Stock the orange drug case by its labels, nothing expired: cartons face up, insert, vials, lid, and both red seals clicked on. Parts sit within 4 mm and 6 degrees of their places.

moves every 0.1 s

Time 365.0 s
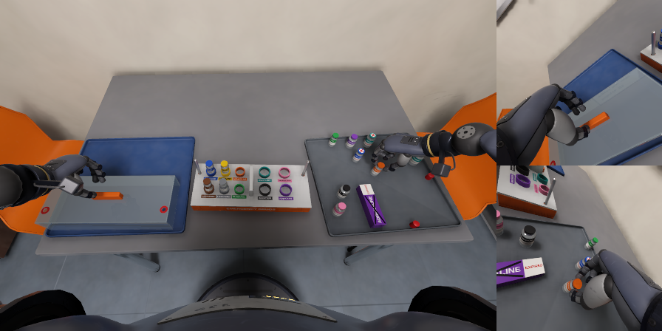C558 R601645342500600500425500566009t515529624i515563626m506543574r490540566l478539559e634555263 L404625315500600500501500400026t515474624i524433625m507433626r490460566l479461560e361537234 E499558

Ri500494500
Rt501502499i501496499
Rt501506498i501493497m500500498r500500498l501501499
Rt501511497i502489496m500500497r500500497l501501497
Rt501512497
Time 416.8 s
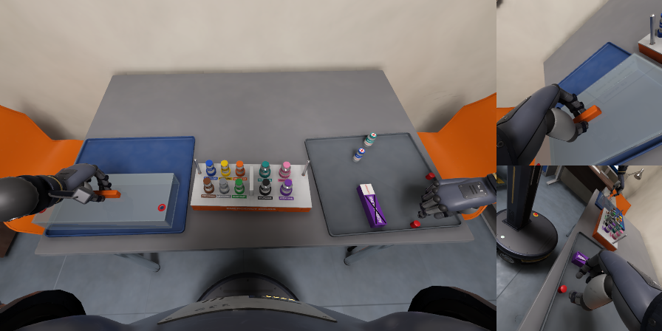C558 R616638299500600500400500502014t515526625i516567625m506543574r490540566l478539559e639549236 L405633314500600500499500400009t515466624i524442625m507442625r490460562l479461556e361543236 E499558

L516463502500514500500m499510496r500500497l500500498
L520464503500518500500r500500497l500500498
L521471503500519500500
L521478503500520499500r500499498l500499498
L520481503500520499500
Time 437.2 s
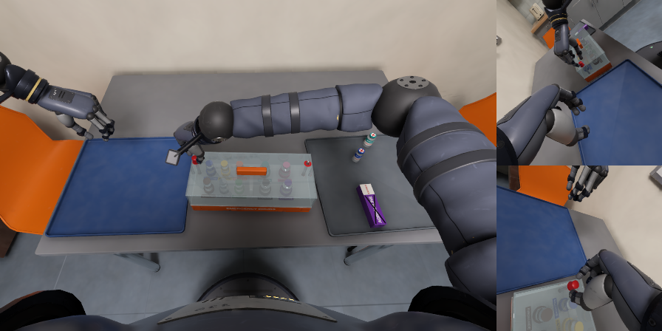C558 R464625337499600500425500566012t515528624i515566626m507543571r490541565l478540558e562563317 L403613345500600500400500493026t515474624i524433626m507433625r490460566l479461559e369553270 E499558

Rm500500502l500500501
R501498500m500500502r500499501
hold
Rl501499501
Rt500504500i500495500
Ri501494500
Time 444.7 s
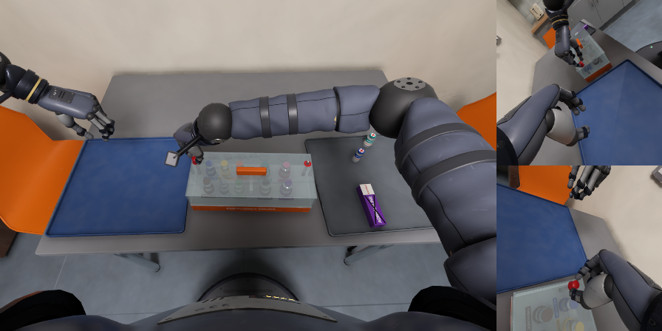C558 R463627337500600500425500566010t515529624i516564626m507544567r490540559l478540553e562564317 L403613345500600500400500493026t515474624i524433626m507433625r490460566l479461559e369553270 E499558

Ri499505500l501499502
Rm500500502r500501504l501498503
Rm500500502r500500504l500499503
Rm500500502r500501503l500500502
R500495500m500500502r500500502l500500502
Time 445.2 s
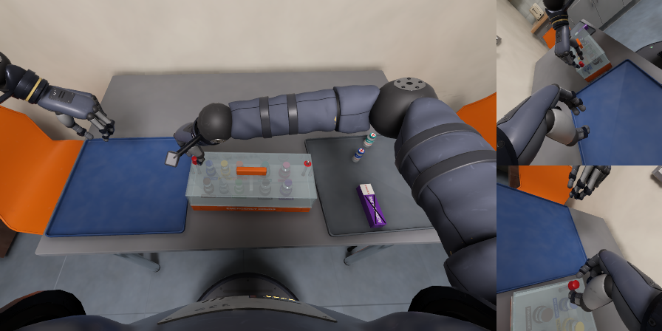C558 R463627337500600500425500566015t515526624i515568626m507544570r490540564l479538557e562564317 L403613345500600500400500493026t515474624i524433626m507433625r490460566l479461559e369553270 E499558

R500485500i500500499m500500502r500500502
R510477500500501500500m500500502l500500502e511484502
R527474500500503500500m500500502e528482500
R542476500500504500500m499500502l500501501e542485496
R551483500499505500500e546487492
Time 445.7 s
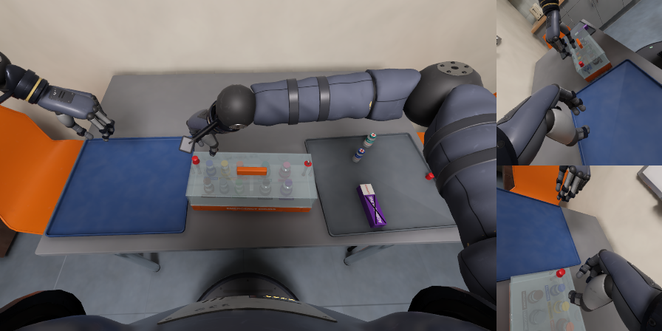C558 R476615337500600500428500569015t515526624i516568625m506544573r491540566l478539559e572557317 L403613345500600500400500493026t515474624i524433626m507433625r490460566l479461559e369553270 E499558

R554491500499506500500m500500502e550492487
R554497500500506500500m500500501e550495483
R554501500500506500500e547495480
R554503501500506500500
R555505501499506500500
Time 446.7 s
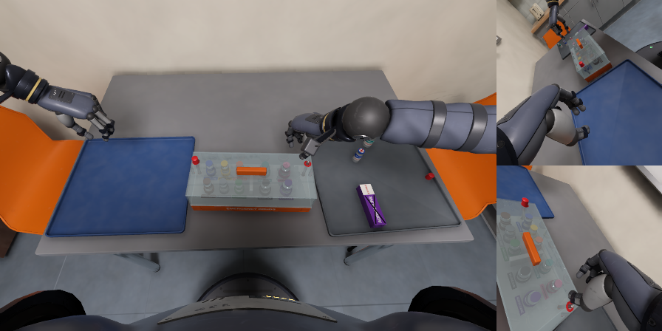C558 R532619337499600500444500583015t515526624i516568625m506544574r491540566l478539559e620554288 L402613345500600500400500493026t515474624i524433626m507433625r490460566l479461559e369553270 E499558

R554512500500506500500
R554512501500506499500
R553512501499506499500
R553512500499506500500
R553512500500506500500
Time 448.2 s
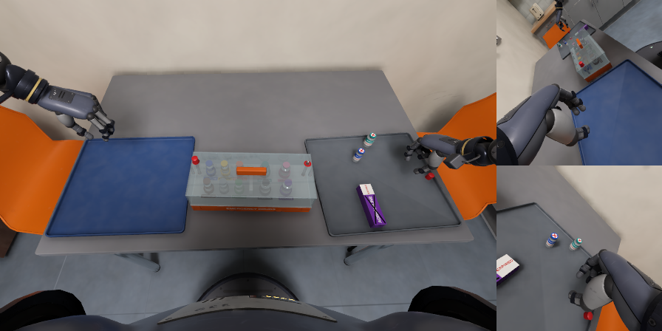C558 R622638338499600499476501597015t515526624i516568625m506544574r491540566l478539559e638550247 L402613345500600500400500493026t515474624i524433626m507433625r490460566l479461559e369553270 E499558

R553506500500506499500
R549504500501505499500
R542502501501504500500
R528501501500503500500
R512501500
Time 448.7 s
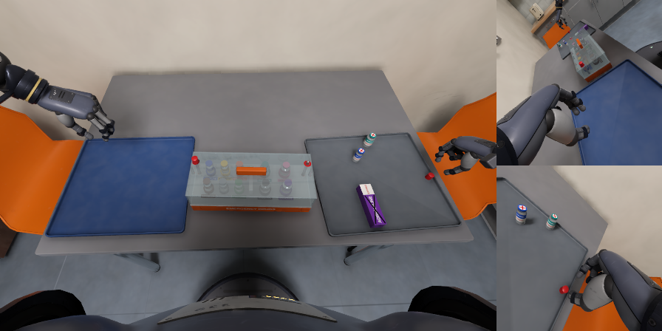C558 R643639338499600500484500599015t515526624i516568625m506544574r491540566l478539559e638551247 L402613345500600500400500493026t515474624i524433626m507433625r490460566l479461559e368553270 E499558

hold
hold
hold
R499514500500501499500t500502500
R499527500t500508499i500494499m500500499r500500499l500500499
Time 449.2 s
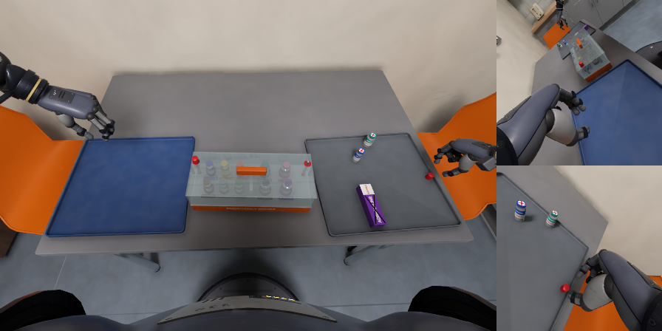C558 R643643338500600500485500599014t515527624i516568625m506544574r491540566l478539559e638552248 L403613345500600500400500493026t515474624i524433626m507433625r490460566l479461559e369553270 E499558

R499527499t500502500i500499500m501500500r499500500l501500500
R500519500t501508498i501492498m500500498r499500499l501500499
R499513500t499496501i499502501m500500501r500500501l500500501
R500510499
R500506500t499494501
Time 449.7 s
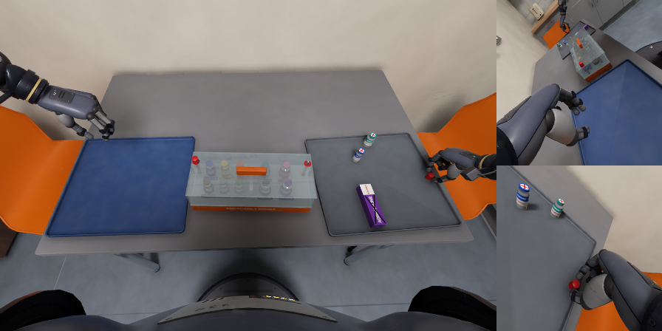C558 R643652337500600500485500599012t515528625i515567625m506543574r490540566l478539560e637556252 L403613345500600500400500493026t515474624i524433626m507433625r490460566l479461559e369553270 E499558

Ri500501500
R500500500
hold
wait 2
Rt500506500i500496500
hold
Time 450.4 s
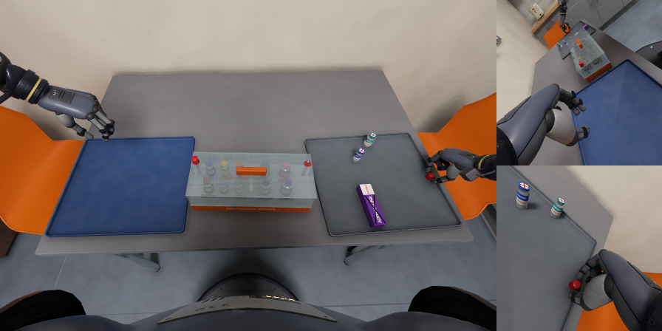C558 R643652338500600500485500599011t515529624i515565625m506544574r490540566l478539560e636556253 L402613345500600500400500493026t515474624i524433626m507433625r490460566l479461559e369553270 E499558

Ri500495500
Rt500505500i500495500
Rt500504500i500495500
Rt500501500i500499500
Rt501507498i501493498m500500499r500500499l501500499
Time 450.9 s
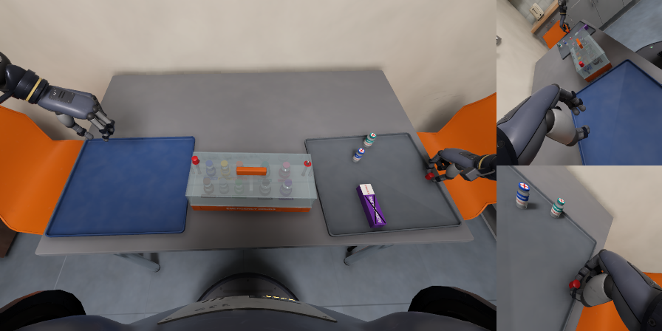C558 R643652338500600500485500599005t515533625i515562626m506544574r490540566l478539560e636556253 L403613345500600500400500493026t515474624i524433626m507433625r490460566l479461559e369553270 E499558

Rt502514495i503486495m500500497r500500497l501500497
Rt502518493i503482493
Rm500500497r500500497l501500497
R500495500t502518494i503481493m500500497r500500497l501500497
R500485500i503482493m500500497r500500497
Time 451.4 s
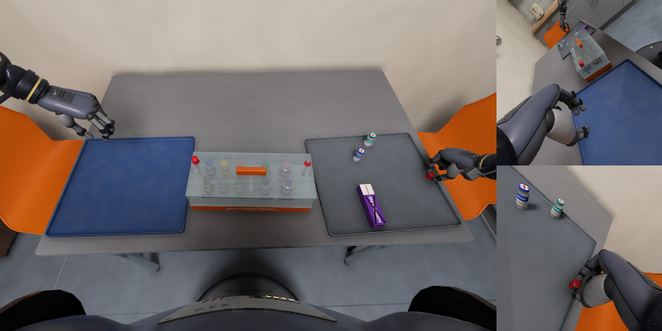C558 R643651337500600500485500599003t515534624i516560625m507544570r490540561l480539555e636556252 L402613345500600500400500493026t515474624i524433626m507433625r490460566l479461559e369553270 E499558

R491476500500499500500m500500497r500500497l500500498
R476471500500496500500m500500497r500500497l500500498
R463472499500494500500
R456477499501494500500m500500497r499501498l500501498
R453482499501493500500
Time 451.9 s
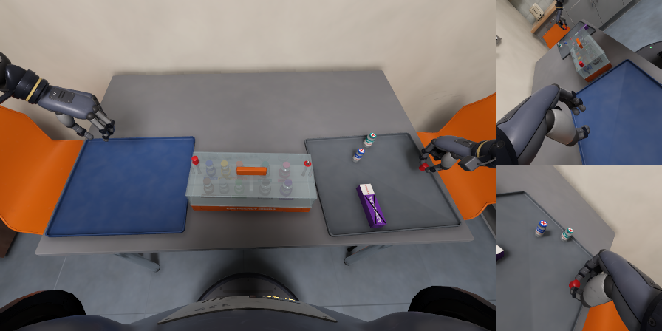C558 R627637338500600501477499597003t515534624i516560625m507544566r490540558l479540552e638551246 L403613345500600500400500493026t515474624i524433626m507433625r490460566l479461559e369553270 E499558

R451486499500492501500m500500497
R450489499500493501500m500501498r500501499l500501499
R449491499500493501500
R449492500500492500500
R449493499500492500500m500500499r500501499l500501499
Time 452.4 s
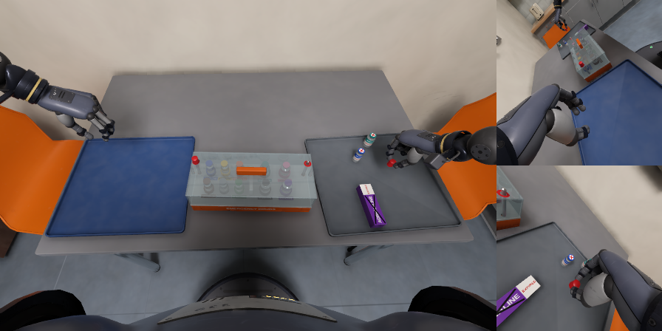C558 R600632337500600501463499593003t515534624i516560625m507545563r490541557l478541551e638551247 L403613345500600500400500493026t515474624i524433626m507433625r490460566l479461559e369553270 E499558

R449494499500492501500
R449494499501493501500e497502519
R449494499501493501500
R449492500500492501500
R449493499500492500500
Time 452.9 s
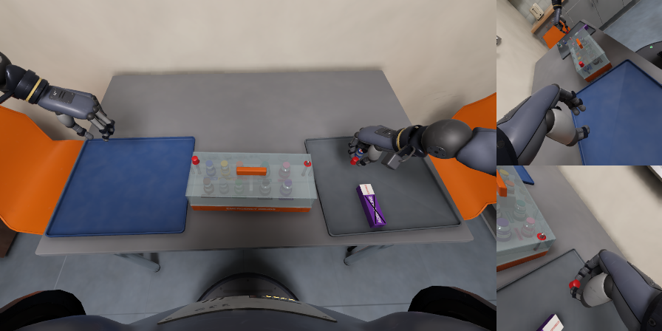C558 R575629337499600502451498587003t515534624i516560625m507545563r490542556l478542551e636553258 L402613345500600500400500493026t515474624i524433626m507433625r490460566l479461559e369553270 E499558

R449492499501492500500
R450491499500493501500
R451489499500493501500
R455488499501493500500e486502530
R462489499501494500500
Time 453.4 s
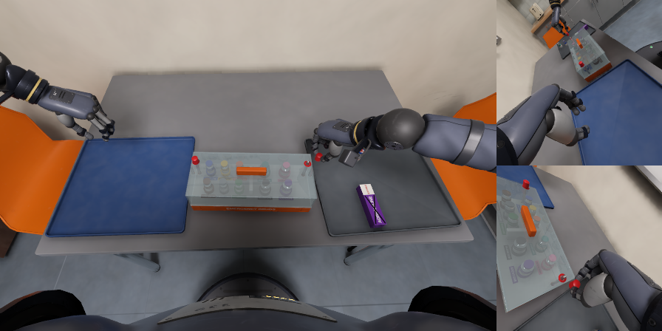C558 R546623337499600503439497579003t515534624i516560625m507545563r490542556l478542551e629556274 L403613345500600500400500493026t515474624i524433626m507433625r490460566l479461559e369553270 E499558

R475492499500496501500
R489496499
hold
hold
hold
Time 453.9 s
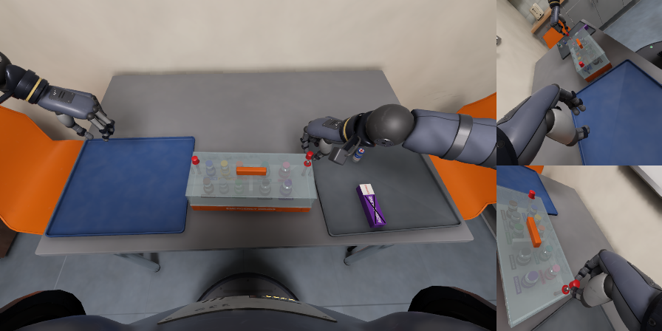C558 R541621336498600502437497578003t515534624i516560625m507545563r490542556l478542551e627557278 L402613345500600500400500493026t515474624i524433626m507433625r490460566l479461559e369553270 E499558

R501504500498500499500
R502508499497500498500
R501509499
R501508500
R501507500
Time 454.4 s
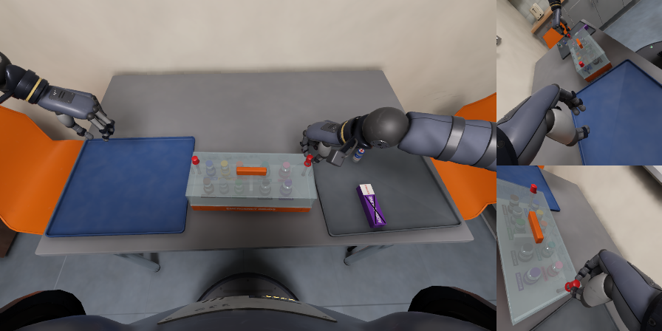C558 R542625336499600500437500578003t515534624i516560625m507545563r490542556l478542551e626558279 L402613345500600500400500493026t515474624i524433626m507433625r490460566l479461559e369553270 E499558

R500507500
R500506500
R500505500
R500503500
hold
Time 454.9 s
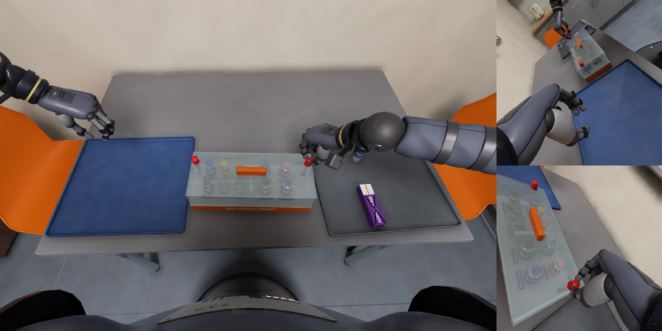C558 R542628336499600500437500578003t515534624i516560625m507545563r490542556l478542551e626559279 L403613345500600500400500493026t515474624i524433626m507433625r490460566l479461559e369553270 E499558

hold
Rt501510497i501491497r500501500
Rt501500500i500499500r500500499
Rt500498500i500501500r500499500
Rt500497500i500503500r500499500
Rt500497500i500504500
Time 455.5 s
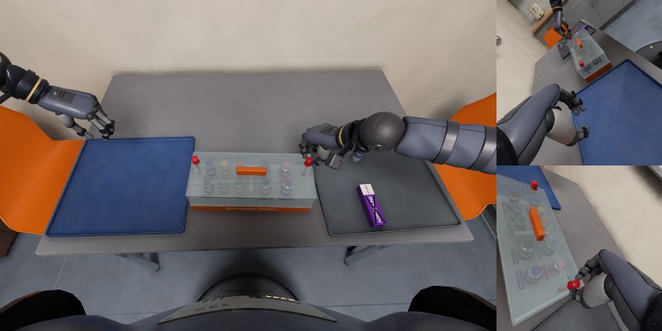C558 R542628336499600500437500578008t515531624i516562625m507545563r490541556l478542551e626559279 L403613345500600500400500493026t515474624i524433626m507433625r490460566l479461559e369553270 E499558

Rt500497500
Rt500497500m500499503r500500503l500499502
Ri500501500m500499506r500499504l500499503
Rr500499507l501498506
Rl501499503
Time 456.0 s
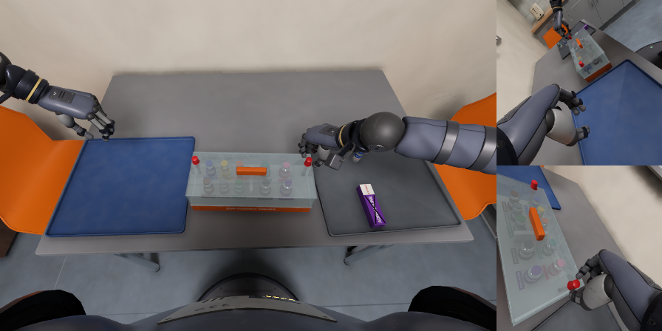C558 R542628336499600500437500578012t515528624i515566625m507544568r490540561l478540555e626559279 L403613345500600500400500493026t515474624i524433626m507433625r490460566l479461559e369553270 E499558

R500498500500500499500m500500502r500499503l500500502
R499494499m500500502r500500502l500500502
R499490499i499500500r500500502
R499489500m499500502
R500492500m499500502r500500502l500500502
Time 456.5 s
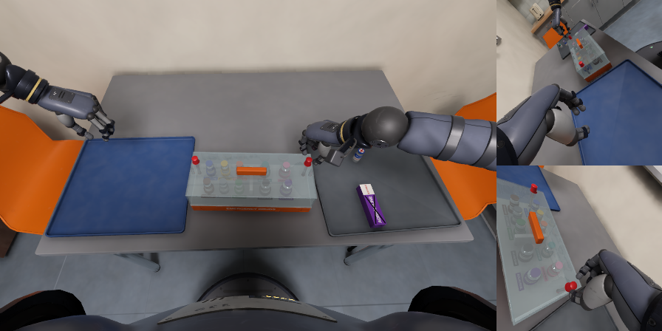C558 R542624336500600500437500578012t515528624i515566626m506543571r490540565l478540558e626558279 L403613345500600500400500493026t515474624i524433626m507433625r490460566l479461559e369553270 E499558

Rm500500502
Rm500500502
R500500500m500500502l501499501
Rm500500502
Rt501505500i501494500
hold
Rt500505500i501494500
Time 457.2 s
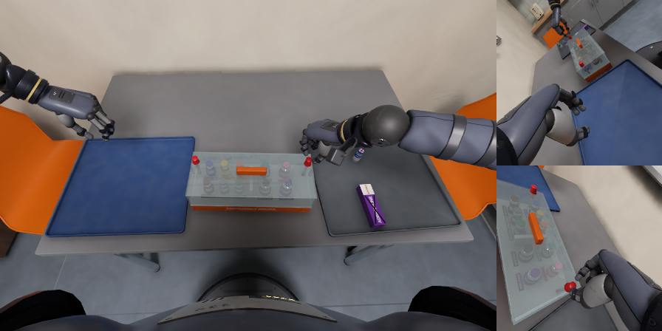C558 R542623336500600500437500578005t515532624i516561626m506543574r490540566l479539560e626557279 L403613345500600500400500493026t515474624i524433626m507433625r490460566l479461559e369553270 E499558

Rt500504500i501494500
Rt499504500i500494500
Rt500504500i501494500
Rt500504500i501494500
Rt500505500
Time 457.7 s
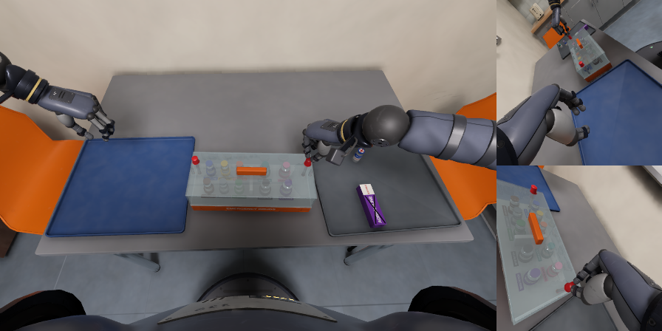C558 R542623336500600500437500578000t515537624i517553626m506543574r490540566l479539560e626557279 L403613345500600500400500493026t515474624i524433626m507433625r490460566l479461559e369553270 E499558

R500501500t500505500
R500505500t500505500
R500508500t500504499i500495499
R500510500t501508497i501490497m500500498r500501498l500500498
R501513500t501512495i502486495m500500497r500500497l500500497
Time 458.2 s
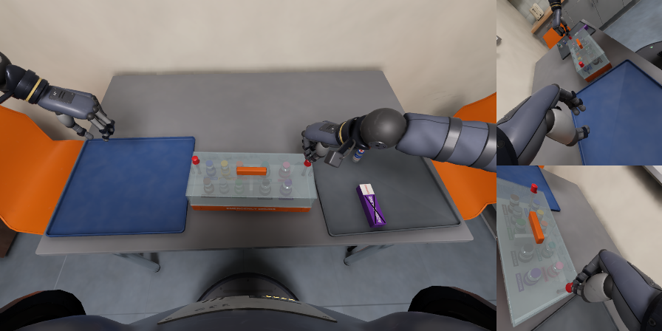C558 R541625336500600500437500578000t515540625i517551625m506543573r490540566l479539559e626558280 L403613345500600500400500493026t515474624i524433626m507433625r490460566l479461559e369553271 E499558

R502517500t501511496i502489496m500500497
R502519499t501509497i501492497m500500497r500500497l501500497
R502522499m500500497r500500497
R502523499
Rm500501498r499501498l500501499
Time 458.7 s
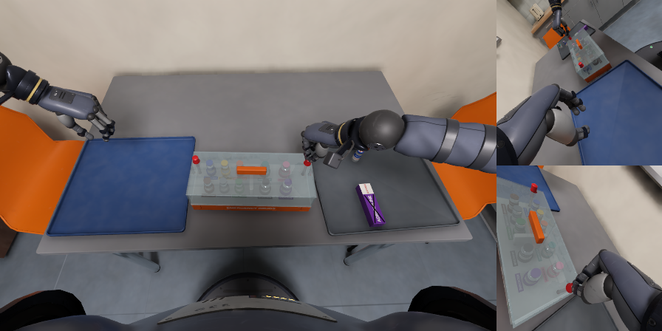C557 R541626338500600502437498578000t514539624i517549625m506543568r491540561l480539555e626559281 L403613346500600501400500493026t515474624i524433626m507433625r490460566l479461559e369554272 E499558

hold
hold
R503518500r500501499
R503512499
R502506499
R502500499
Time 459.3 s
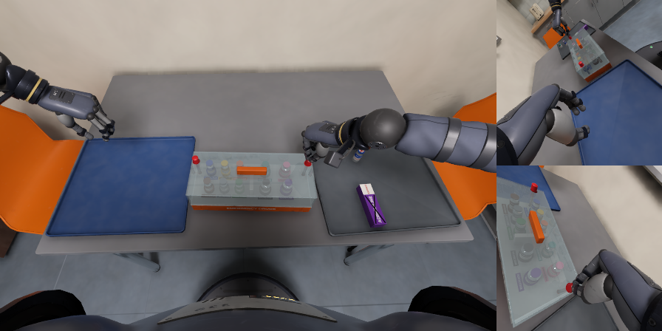C558 R542625336500600500437500578000t514539624i517549625m506544567r490541560l479540555e626559280 L403613345500600500400500493026t515474624i524433626m507433625r490460566l479461559e369553271 E499558

R502496499
R501494500t501506499i500497499m500500501r500500501
R500494500m500499502r500500502l500500501
Rm500499503r500499502l500500502
Rt501505499i500500501m500500503r500499503l500499502
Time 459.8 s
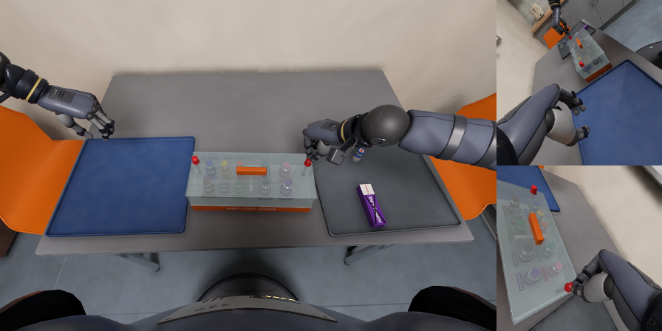C558 R542623336500600500437500578000t514539625i517549625m506543569r490541561l479540556e626558279 L403612345500600500400500493026t515474624i524433626m507433625r490460566l479461559e369553270 E499558

Rt501504499i500501500m500500503r500499503l500499503
Rt502513496i502490496m500500501r500500502l500500501
Rt502514495i502487495m500500498r500501499l500501499
Rt501507497i501493497m500500499l501500499
Rt501494499i499506500m500500502r500500501l501500501
Rt501486500i499515500m500500504r500499503l500499503
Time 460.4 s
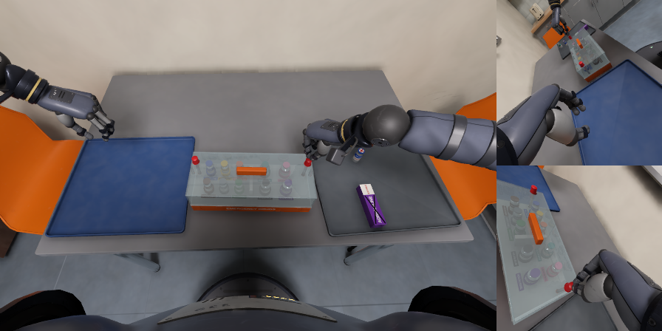C558 R542623336500600500437500578000t514540624i517552625m506543571r490541563l479539557e626558279 L402613345500600500400500493026t515474624i524433626m507433625r490460566l479461559e369553270 E499558

Rt501486500i499515500l500500502
hold
Ri499504500l500500501
Rt500499500
R500501500
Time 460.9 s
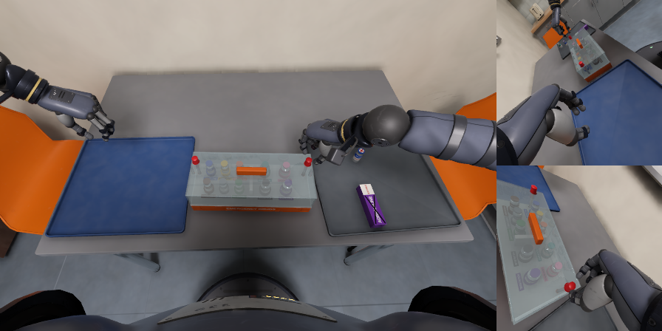C558 R542623336500600500437500578014t515527624i515567625m507544574r490540566l478539560e626558279 L403613345500600500400500493026t515474624i524433626m507433625r490460566l479461559e369553270 E499558

R500505500
R500509500
R500510500e499500502
R500509500
R500505500
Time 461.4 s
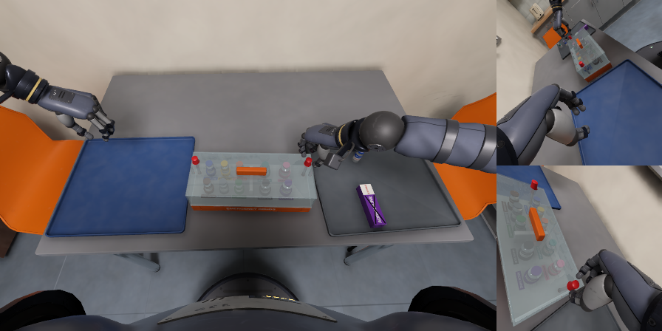C558 R542628336500600500437500578014t515527624i515567625m507544574r490540566l478539560e626559280 L403613345500600500400500493026t515474624i524433626m507433625r490460566l479461559e369553270 E499558

R500502499
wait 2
Rt500503500i500497500
Rt500504500
Ri500496500
Rt499503500i500496500
Rt499503500i500496500
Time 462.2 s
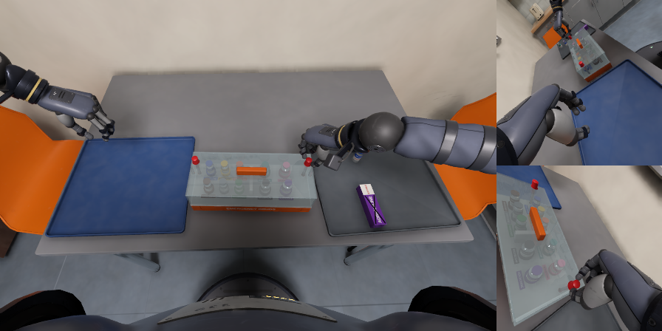C558 R542628336500600500437500578008t515531624i515563625m507544574r490540566l478539560e626559280 L403613345500600500400500493026t515474624i524433626m507433625r490460566l479461559e369553270 E499558

Rt500503500i501496500
Rt500503500i500501500
Ri501496499
Rt501509497i501489496m500500498r500501498l501500498
Rt502515495i503482494m500500497r500500497
Rt502517494i503482493m500500497l501500497
R500498500m500500497r500500497l501500497
R500497500m500500497r500500497
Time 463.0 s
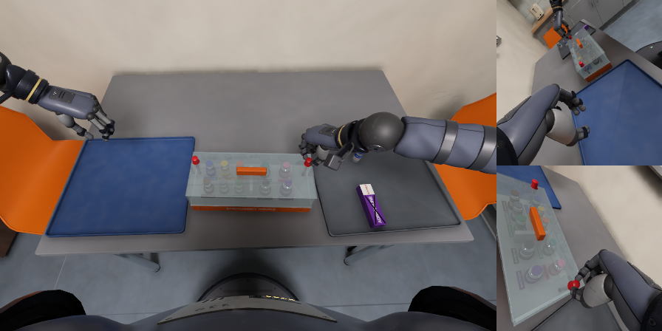C558 R542628336500600500437500578003t515534624i516560625m507544571r491540562l479539557e625559280 L403613345500600500400500493026t515474624i524433626m507433625r490460566l479461559e369553270 E499558

R500497500m500500497r500500497l500500498
Rm500500497r500500497l500500498
hold
Rm500500497r499501497l500501498
Rt501513496i502487496r500501499
Rt501504499i501496499m500500501r500500501l501500500
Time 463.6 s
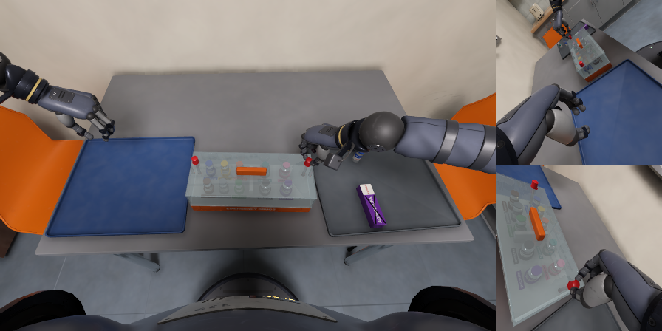C558 R542627336500600500437500578004t515533624i516560625m507544566r490541558l479540553e625559279 L402613345500600500400500493026t515474624i524433626m507433625r490460566l479461559e369553270 E499558

Rt500499500i500501500l500499501
Rt500498500i500502500
Rt500497500i500503500
Rt500496500i500504500
Rt500495500i499505500m500500502r500500502l501500502
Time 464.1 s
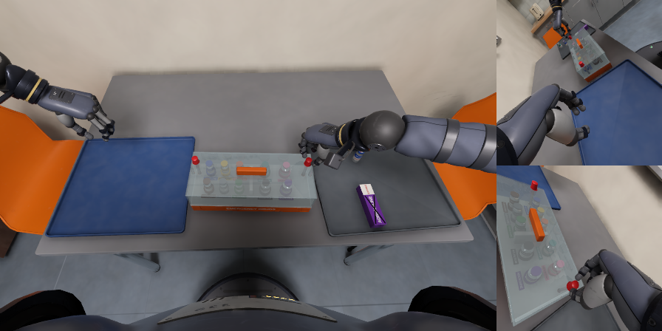C558 R542627336500600500437500578009t515529624i516563625m507544568r491540559l478539554e626558280 L402613345500600500400500493026t515474624i524433626m507433625r490460566l479461559e369553270 E499558

Ri499504500m500499504l501499502
Ri499503500m499499505l500500502
Rt500499500r500500502l500500502
R500498499i500501500m500500502l500500502
R500490500m500501502r500500502
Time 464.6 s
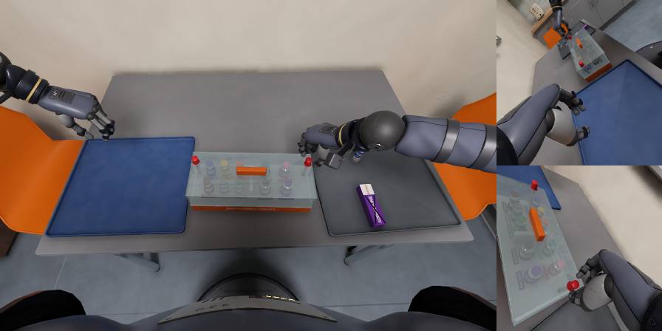C558 R542627336500600500437500578015t515526624i515568625m506543573r491540562l479539557e626558279 L403613345500600500400500493026t515474624i524433626m507433625r490460566l479461559e369553270 E499558

R503481500r499500502l500500502
R516474498
R530471495r500500502
R541476493r500500502
R546484492
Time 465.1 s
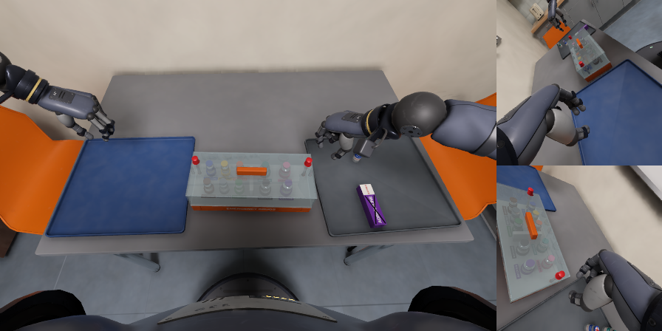C558 R553614334500600500437500578016t515526624i515569625m506544574r490540565l478539559e632552268 L403613345500600500400500493026t515474624i524433626m507433625r490460566l479461559e369553270 E499558

R542491493
R533495495
R519498498
hold
hold
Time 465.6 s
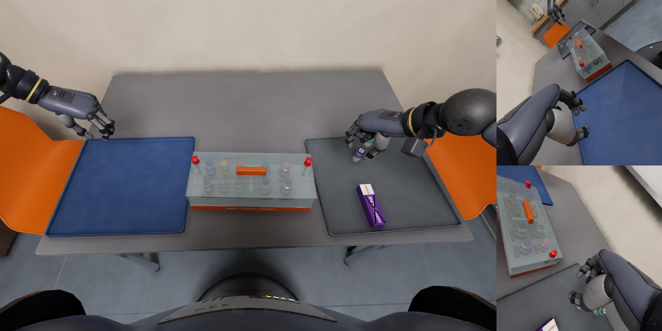C558 R567611332500600500437500578016t515526624i515569625m506544574r490540566l478539559e636549256 L402613345500600500400500493026t515474624i524433626m507433625r490460566l479461559e369553270 E499558

hold
hold
hold
hold
hold
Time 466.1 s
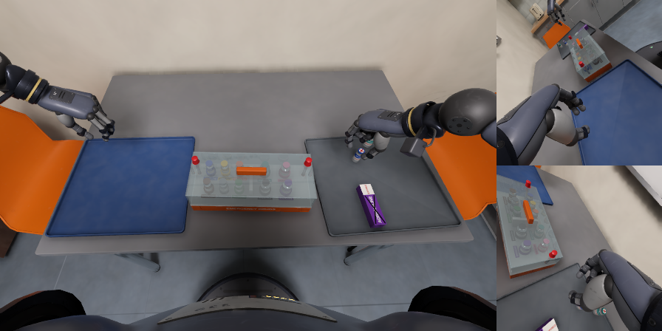C558 R567611332500600500437500578016t515526624i515569625m506544574r490540566l478539559e636550256 L402613345500600500400500493026t515474624i524433626m507433625r490460566l479461559e369553270 E499558

hold
hold
hold
